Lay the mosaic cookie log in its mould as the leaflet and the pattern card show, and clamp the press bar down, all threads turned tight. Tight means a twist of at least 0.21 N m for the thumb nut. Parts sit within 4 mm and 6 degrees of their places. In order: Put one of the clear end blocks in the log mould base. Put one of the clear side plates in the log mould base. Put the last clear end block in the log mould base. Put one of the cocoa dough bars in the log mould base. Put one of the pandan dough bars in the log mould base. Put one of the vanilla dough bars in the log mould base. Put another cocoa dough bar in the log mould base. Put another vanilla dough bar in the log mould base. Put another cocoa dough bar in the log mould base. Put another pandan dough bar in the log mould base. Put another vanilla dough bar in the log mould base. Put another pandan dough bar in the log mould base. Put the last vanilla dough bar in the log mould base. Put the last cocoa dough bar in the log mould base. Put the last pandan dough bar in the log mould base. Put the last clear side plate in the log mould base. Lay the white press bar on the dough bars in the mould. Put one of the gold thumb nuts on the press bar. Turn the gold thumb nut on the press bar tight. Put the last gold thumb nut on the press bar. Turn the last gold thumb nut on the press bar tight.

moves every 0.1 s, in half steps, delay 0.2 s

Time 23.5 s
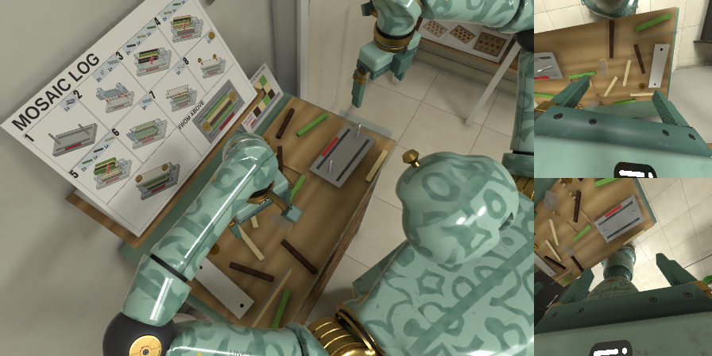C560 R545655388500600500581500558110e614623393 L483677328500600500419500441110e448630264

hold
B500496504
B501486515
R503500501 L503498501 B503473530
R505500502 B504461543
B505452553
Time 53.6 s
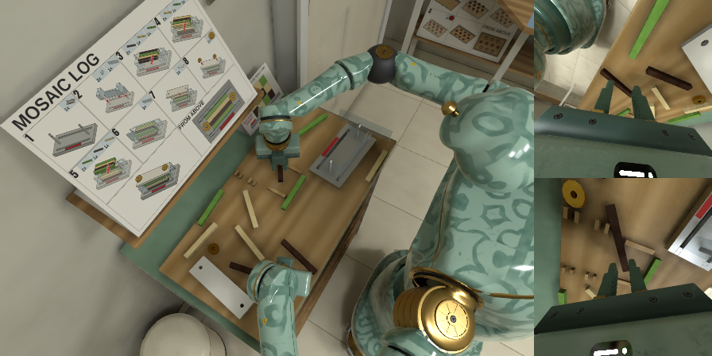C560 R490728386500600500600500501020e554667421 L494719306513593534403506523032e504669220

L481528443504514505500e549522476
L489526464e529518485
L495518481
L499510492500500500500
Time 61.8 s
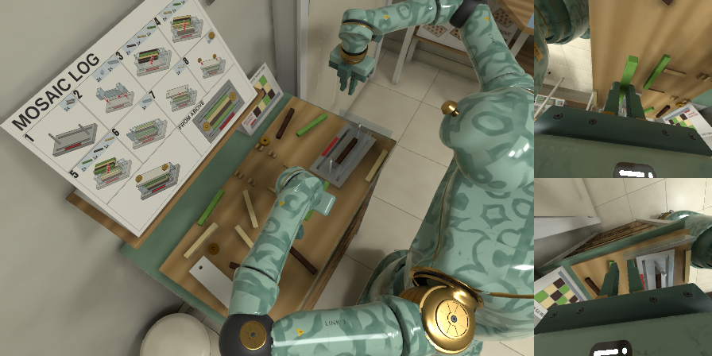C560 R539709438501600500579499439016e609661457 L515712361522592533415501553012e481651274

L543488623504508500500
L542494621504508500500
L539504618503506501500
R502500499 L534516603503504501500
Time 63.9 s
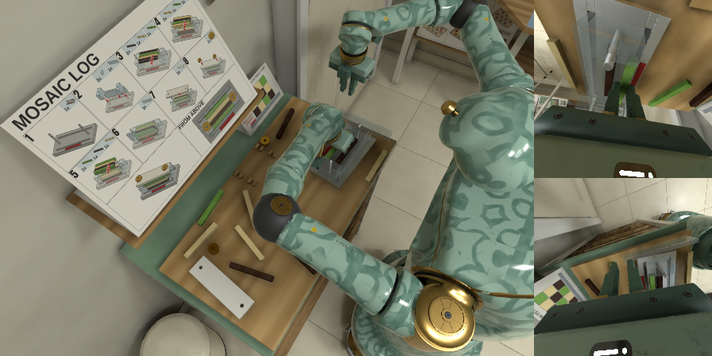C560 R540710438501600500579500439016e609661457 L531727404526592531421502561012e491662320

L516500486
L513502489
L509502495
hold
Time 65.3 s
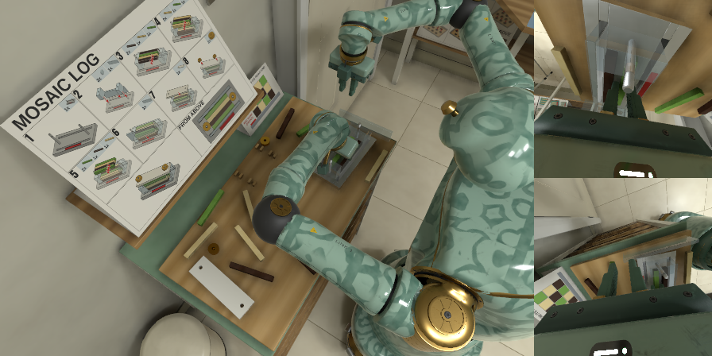C560 R539710438501600500580500440021e609661457 L535730401525592531421501561015e491663320

R407516485500486500500 L514438493495498504500e514444503
R391536483501482502500 L548450480490496508500e527436516
R388546480501480502500 L578474469486494509500e543434531
R392550480501480502500 L587500466485494510500e551446539
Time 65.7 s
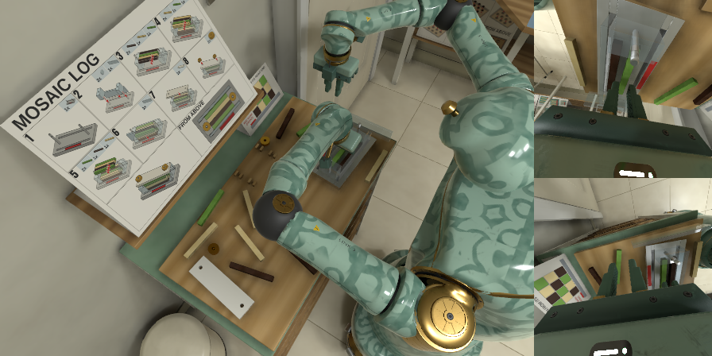C560 R526709436501600500583499444021e596659453 L536721401524592530420501560015e492655320

R400552484501482502500 L582518468485494510500
R416550486501486504500 L565532474488494509500
R436544489501490504500 L546536481492496507500
R461538493 L527534488495498504500
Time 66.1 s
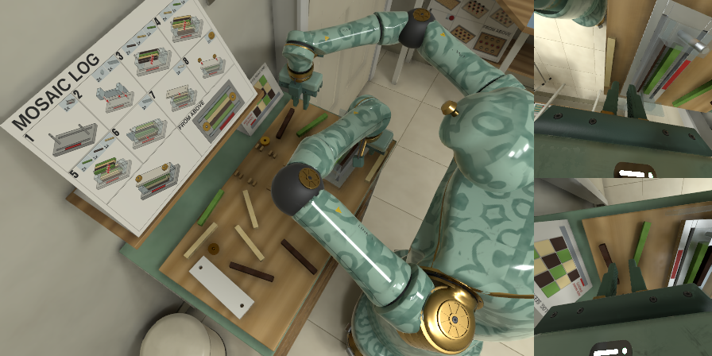C560 R504719433502600500590498456021e575664443 L553720394516596521417501556015e502644327

R482530496501498502500 L512528493
R494516500 L504514499
R498504501 L502504499
hold
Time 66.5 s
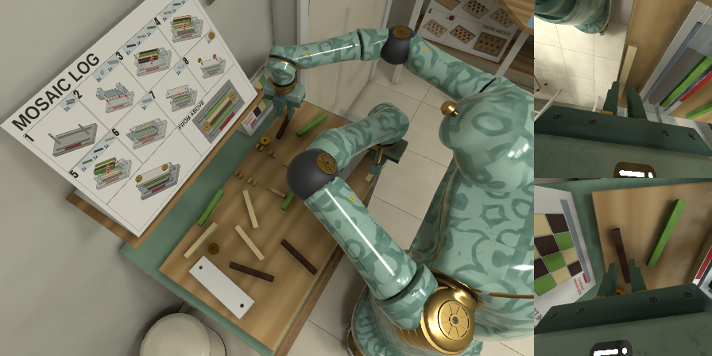C560 R494727431501600500592499460021e566669437 L559727391512598517416500554015e508644332

hold
R503510497499502503500 L500510500498500501505
R504522494499504503500 L501522497
R502530495 L501530497
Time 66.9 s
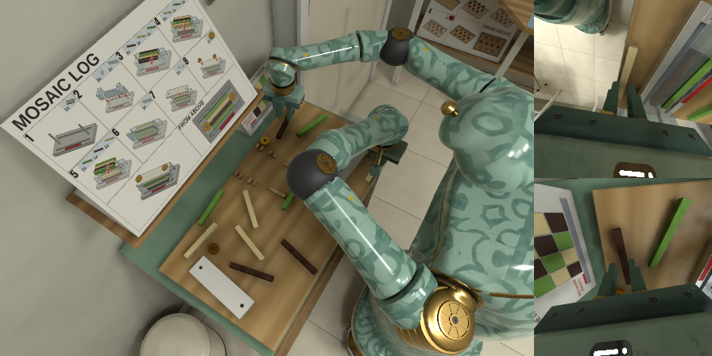C560 R494728431500600500592500461021e566669437 L559728391512598517416500554015e508645333

R501528497 L499528498
R500516500 L500524500
L502518499
hold
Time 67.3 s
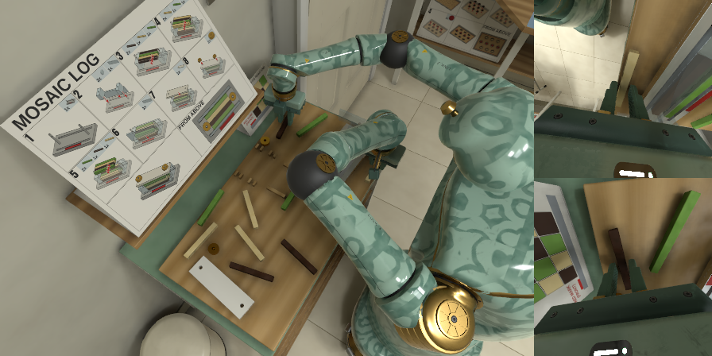C560 R494733430499600499591500459021e567673437 L559734391512598516416501554020e508648334

R501498497
L500500500
L500500500
hold
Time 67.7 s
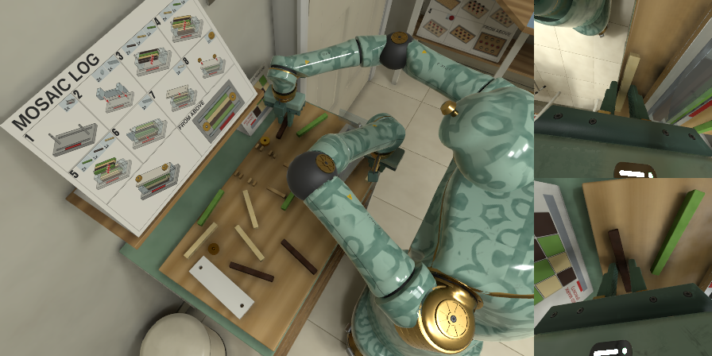C560 R494734430499600499591500459021e567673437 L559736391512598517416501554020e508650335

hold
L502498499500500500497
L502498499500500500496
hold
L500500500500500500497
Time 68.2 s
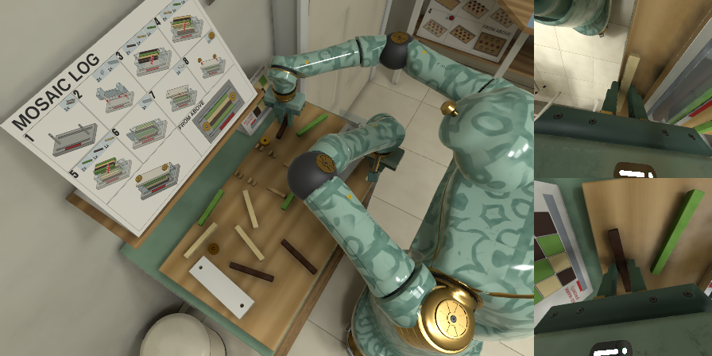C560 R494734430499600499591500459021e567673437 L559736391512598517416501554016e508650335

hold
L499500498500500500497
hold
hold
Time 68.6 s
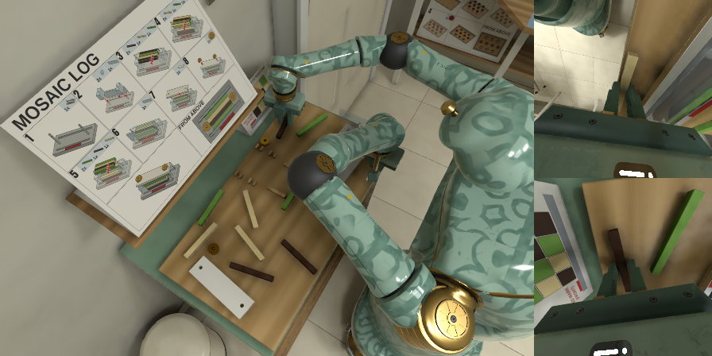C560 R494734430499600499591500459021e567673437 L559736391512598517416501554013e508650335

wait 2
L502490499
L500476500
L496452501
L488434507500502500500
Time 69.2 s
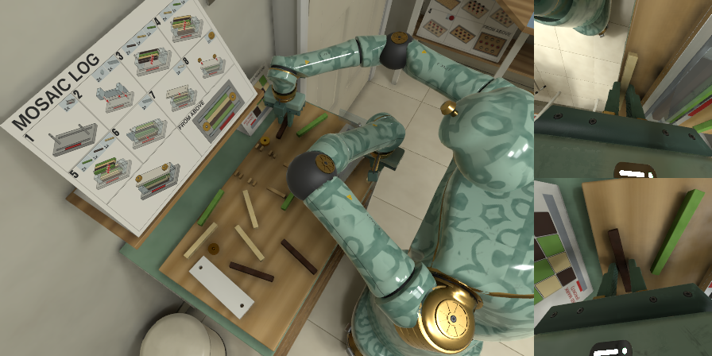C560 R494734430499600499591500459021e567673437 L559735391512598517416501554012e508649335

L464422518500504500500
L440420529500506500500
L422428537500506500500
L413442543500506500500
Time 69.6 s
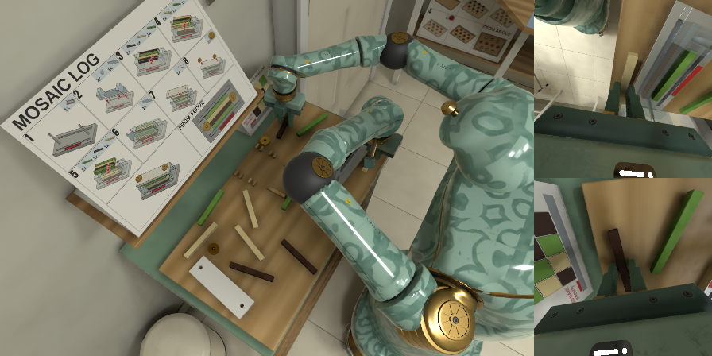C560 R494734430499600499591500459021e567673437 L552718395512598517418501557012e504643329

L413466543500506500500
L418490539500506500500e489524500
L444520527e494528507
L469542516501502502500e495532508
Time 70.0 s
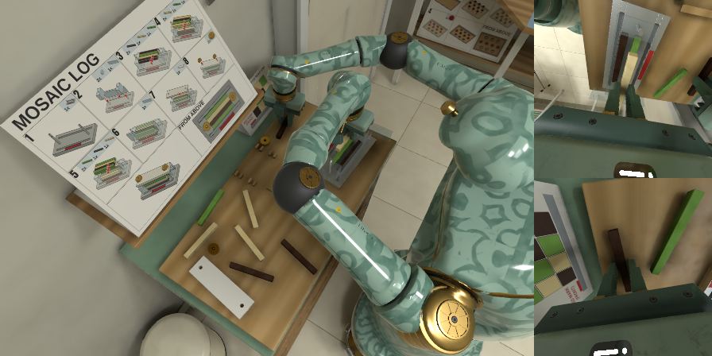C560 R494734430499600499591500459021e567673437 L534710403514598516420502560012e501647327

L489544506e495526504
L496534501
L502516499
hold
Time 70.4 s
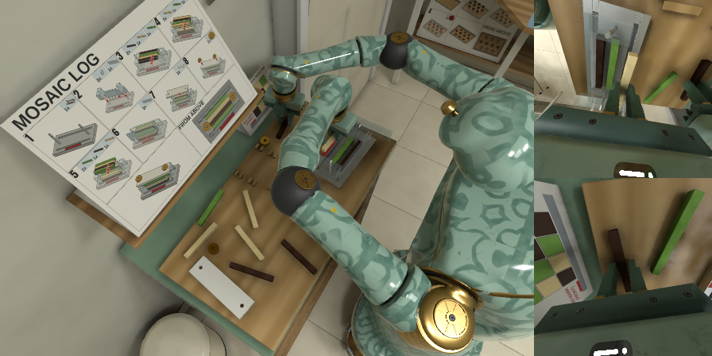C560 R494734430499600499591500459021e567673437 L529718406513598515421501561012e500651328

L502500499
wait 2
L502500499
L502506499
L502530499
